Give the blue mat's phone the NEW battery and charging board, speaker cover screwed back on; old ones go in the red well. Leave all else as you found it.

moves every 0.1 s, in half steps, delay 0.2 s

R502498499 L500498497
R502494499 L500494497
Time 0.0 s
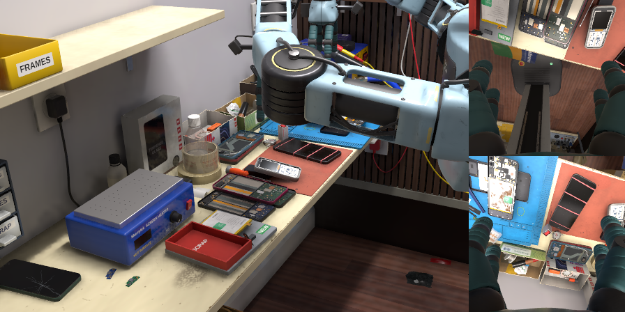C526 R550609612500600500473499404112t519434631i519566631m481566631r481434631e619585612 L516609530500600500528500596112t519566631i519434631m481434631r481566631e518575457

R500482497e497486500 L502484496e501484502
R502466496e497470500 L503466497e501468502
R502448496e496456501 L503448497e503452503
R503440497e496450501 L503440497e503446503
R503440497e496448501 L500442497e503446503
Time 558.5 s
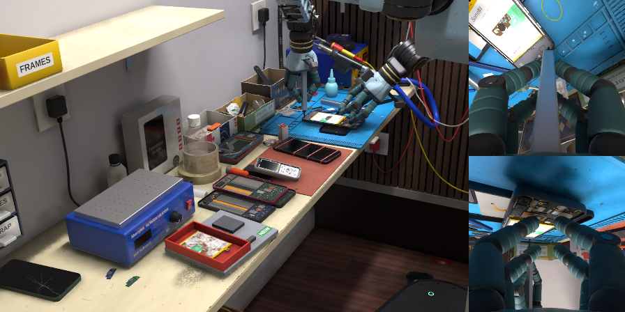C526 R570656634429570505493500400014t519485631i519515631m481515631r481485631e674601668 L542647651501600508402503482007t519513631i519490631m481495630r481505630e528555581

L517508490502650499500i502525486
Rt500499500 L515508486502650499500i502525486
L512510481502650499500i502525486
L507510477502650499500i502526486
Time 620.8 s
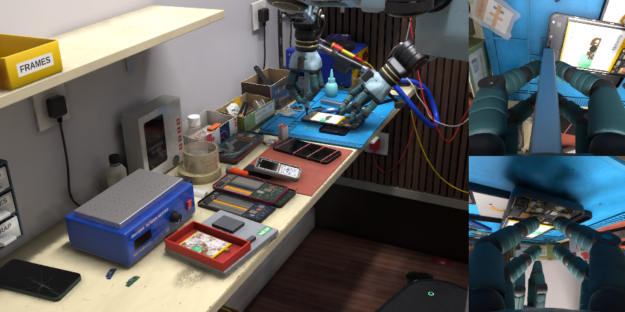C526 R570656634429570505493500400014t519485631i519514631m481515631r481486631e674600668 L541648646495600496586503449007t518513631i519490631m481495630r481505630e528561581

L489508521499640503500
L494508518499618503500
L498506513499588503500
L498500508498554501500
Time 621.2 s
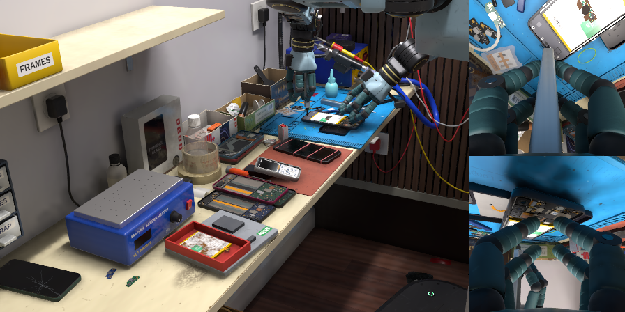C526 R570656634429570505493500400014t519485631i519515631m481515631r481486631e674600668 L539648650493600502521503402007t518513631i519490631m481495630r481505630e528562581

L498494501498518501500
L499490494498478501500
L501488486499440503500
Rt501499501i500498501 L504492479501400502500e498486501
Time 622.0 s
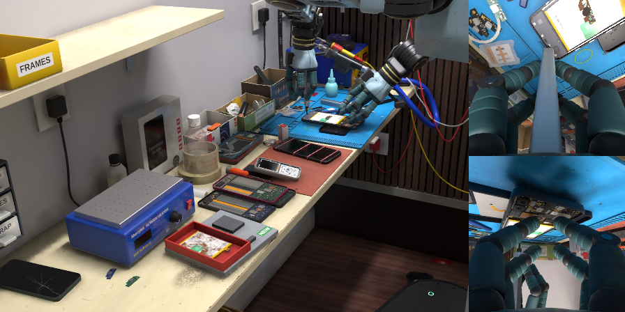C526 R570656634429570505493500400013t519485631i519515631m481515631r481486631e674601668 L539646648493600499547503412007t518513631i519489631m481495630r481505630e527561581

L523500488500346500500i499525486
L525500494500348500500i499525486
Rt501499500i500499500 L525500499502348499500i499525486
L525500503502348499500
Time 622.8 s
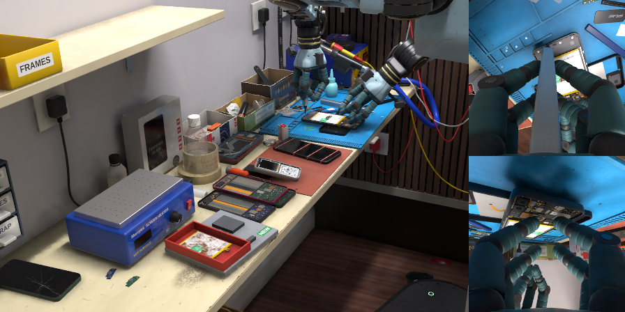C526 R570656634429570505493500400013t519485631i519514631m481515631r481486631e674601668 L547646646502600494578502563007t519513631i519489631m481495630r481505630e529561582

L506500522502348499500
L500500523502348499500
Ri500500501 L494500525502346499500
L490500525500346500500e509486506
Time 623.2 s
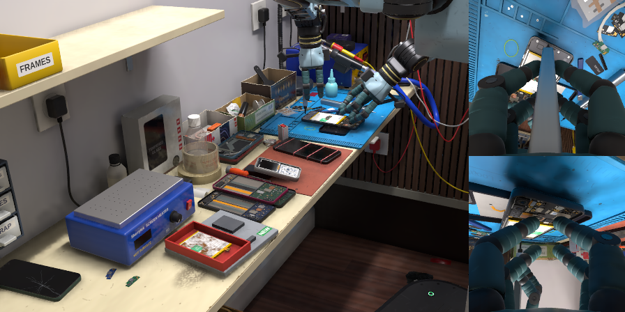C526 R570656634429570505493500400013t519485631i519515631m481515631r481486631e674601668 L549646650506600498501502600007t519513631i519489631m481495630r481505630e530560584

L486500523500346500500e508482509
L481500519500348500500
L477500512502348499500
L475498506502348499500
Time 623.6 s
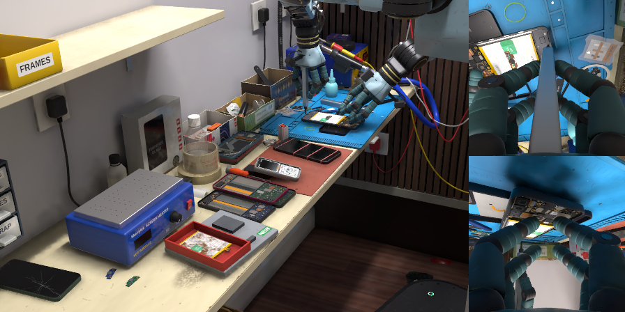C526 R570656634429570505493500400013t519485631i519514631m481515631r481486631e674600668 L548646654506600504424502564007t519513631i519489631m481495630r481505630e531558585

L474498499500346500500
Ri500501500 L474500495500346500500e504484502
L477502493500364500500e502490499
L484504493500410500500e499500498
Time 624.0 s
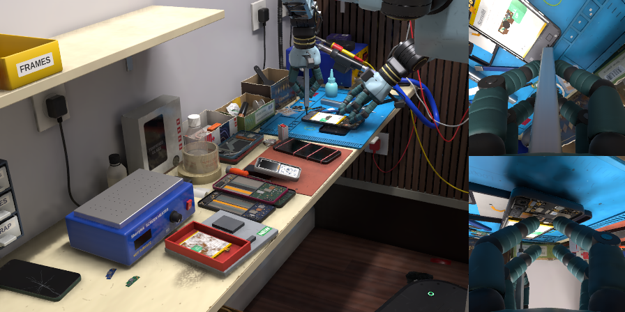C526 R570656634429570505493500400013t519485631i519514631m481515631r481486631e674601668 L544646656501600507402502482007t519513631i519489631m481495630r481505630e532555585

Rt501499501 L492508495
Ri500500501 L498514497500486500500
L501516497
Rt501498501 L501512497
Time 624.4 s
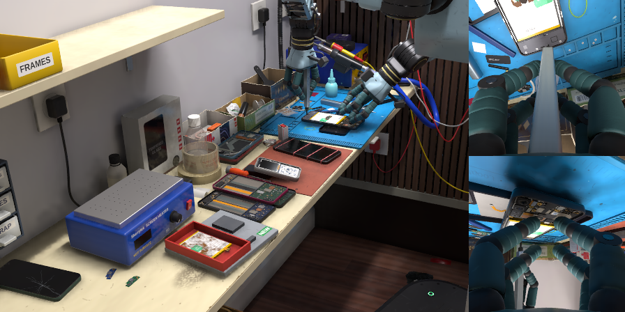C526 R570656634429570505493500400014t519486631i519515631m481515631r481486631e674601668 L541647655497600507422502437007t519513631i519490631m481495630r481505630e532554585

hold
hold
L498510497t499486494i500522489m500518490r500482490
Lt499490496i500518492m500513494r500487494
Lt500492497i500514494m500510496r500490496
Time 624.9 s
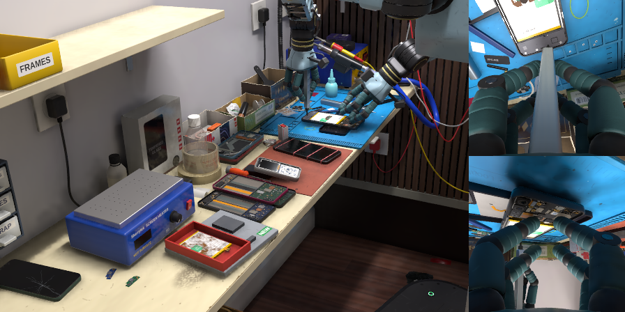C526 R570656634429570505493500400013t519485631i519515631m481515631r481486631e674601668 L541647655497600507423502437007t519513631i519489631m481495630r481505630e532555585

L501510497500500500500t500494498i500512495m500507497r500493497
Rt501498501 L501510497499500498500t500495498i500510496m500506497r500494497
L504510495495500496500t500496499i500509497m500505498r500495498
L504512495494502494500i500508497m500504498r500496498
L505512492491502494500t500496499m500503499r500497499
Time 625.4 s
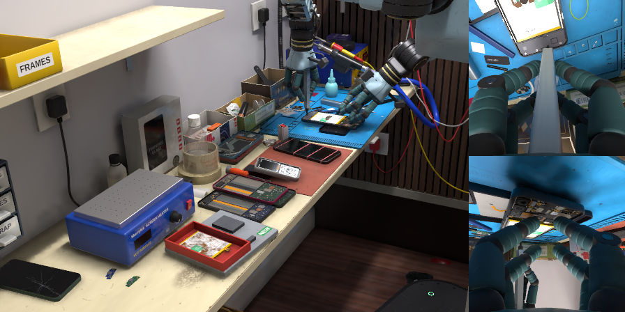C526 R570656634429570505493500400013t519485631i519515631m481515631r481486631e674601668 L541647655498600506423502436008t518513631i519489631m481494630r481506630e532555585

Ri500501501 L505510492491502494500t500496499i500507498
L504510491492500495500m500502499r500497499
L503510493495500496500t500497499i500506498
Lr500497499
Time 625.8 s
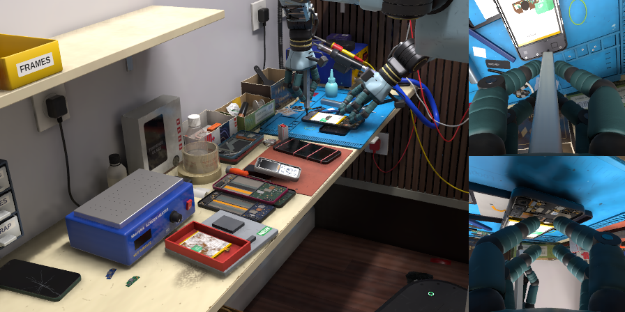C526 R570656634429570505493500400013t519485631i519515631m481515631r481486631e674601668 L541648654502600502423502437009t518514631i519488632m481494630r481507631e532557586

Rt501497501 Lr500498499
hold
L501508497500502500500
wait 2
Lt500496498i500509496m500504498r500496498
Lt501491497i500516493m500511495r500489495
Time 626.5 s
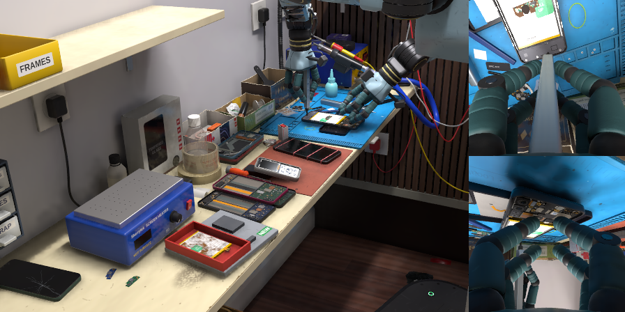C526 R570656634429570505493500400013t519485631i519515631m481515631r481486631e674601668 L542648654503600500423503436009t518514631i519488632m481494630r481507631e533558586

Lt501486494i500524488m500519490r500481490
Lt500484493i500526486m500521488r500478488
hold
Lr500479488
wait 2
L503508498500524500500
L505508501500552500500
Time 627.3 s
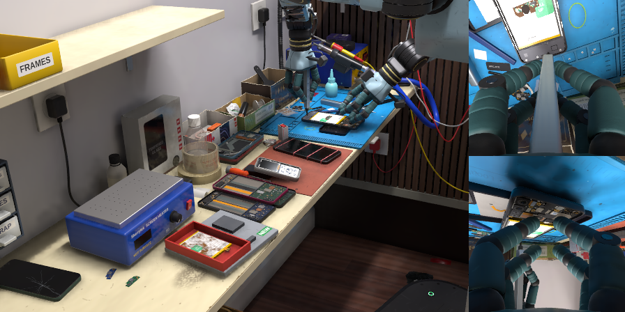C526 R570656634429570505493500400013t519485631i519515631m481515631r481486631e674601668 L542648654503600500423503436007t518513631i519489631m481495630r481505630e533558586

L512508504498590501500
L516508504498620501500
Ri500502501 L520508502500638500500
L522508498500646500500
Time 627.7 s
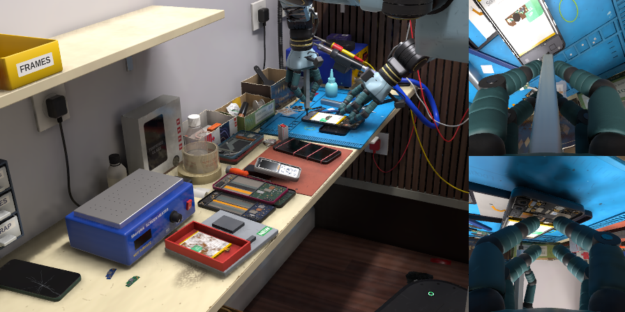C526 R570656634429570505493500400013t519485631i519515631m481515631r481486631e674601668 L543648655503600499407502463007t518513631i519489631m481495630r481505630e533559586

Ri500502502 L522508494500648500500
L519510489500650500500
L515508486500650500500
L512508481500650500500
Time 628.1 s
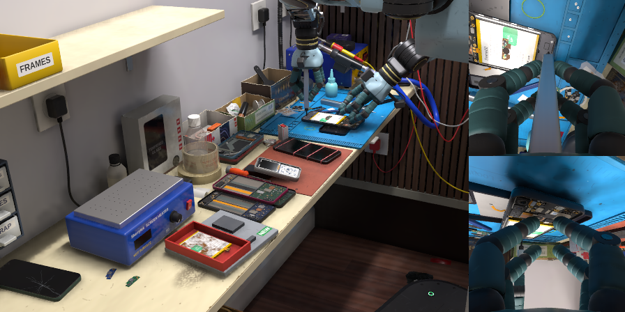C526 R570656634429570505493500400013t519485631i519514631m481515631r481486631e674601668 L547648654501600497410502543007t518513631i519489631m481495630r481505630e534561587

Rt501497500 L509508480500650500500
Ri500503501 L505508478500650500500
L499508479499650498500i499526485e484496486
L496508479499650498500
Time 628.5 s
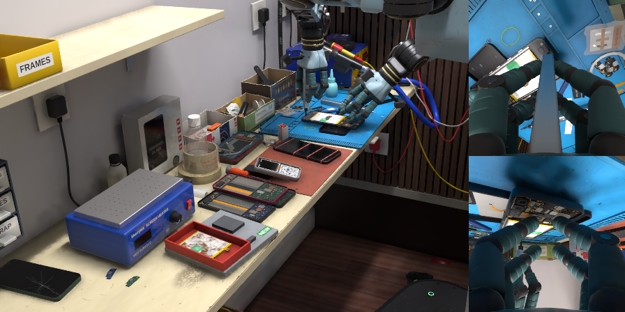C526 R570656634429570505493500400014t519484631i519514631m481515631r481486631e674601668 L548648651498600497472502596007t518513631i519489631m481495630r481505630e533561586

Rt501498501i500504501 L490508480499650498500
Rt501499501 L487508482499650498500
L483508484500650500500
L481508488500650500500
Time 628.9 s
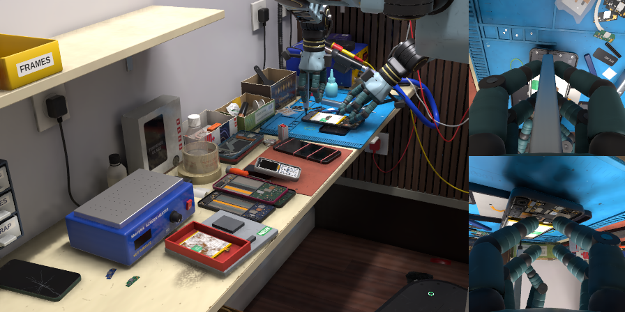C526 R570656634429570505493500400014t519484631i519514631m481515631r481486631e674601668 L548648647496600499554503584007t518512631i519489631m481495630r481505630e530560584

L479508492500650500500
L477508497497650499500
L478508502498650501500t501485493i499526485
Ri500504502 L480508505498650501500i499526485e495506491
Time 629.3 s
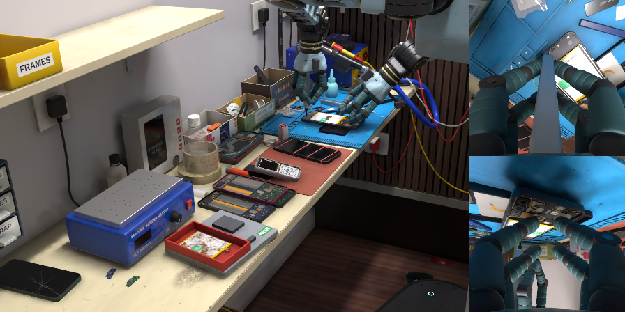C526 R570656634429570506493500400014t519485631i519515631m481515631r481486631e674601668 L544648646497600502599503516007t518512631i519489631m481495630r481505630e527560580

L482508509500648500500i499526485
L484508512499648498500i499526485
L487508517497650499500i499526485
Rt500498502 L493508519498646501500i499526485
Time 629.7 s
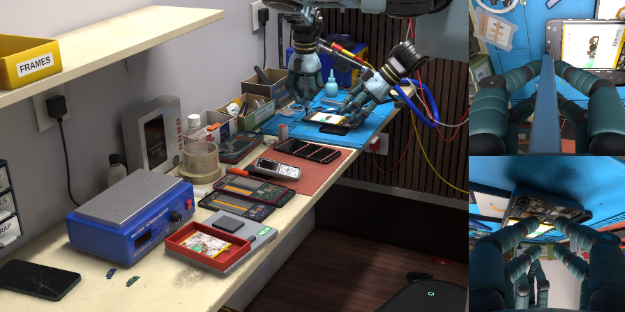C526 R570656634429570506493500400014t519485631i519515631m481515631r481486631e674600668 L541648647499600504577503437007t519512631i519489631m481495630r481505630e525561579

L496508516498626501500
L500508512500600500500
L500502504500564500500
Ri500503501 L502496499500528500500
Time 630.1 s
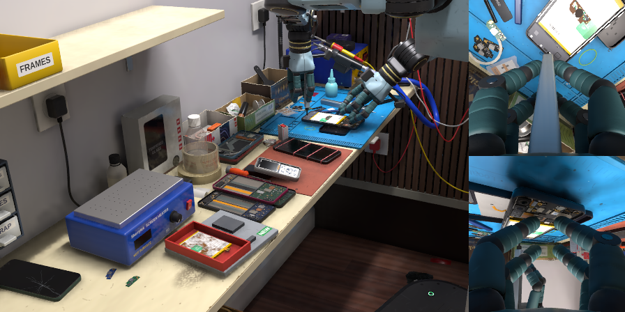C526 R570656634429570506492500400014t518485632i519516631m481515631r481486631e674600668 L540648651501600503511503401007t519512631i519489631m481495630r481505630e526563579

L500492493500488500500
Rt501498500 L502490487500452500500
Ri500502501 L504490484500412500500
L507494481499380498500e494478494
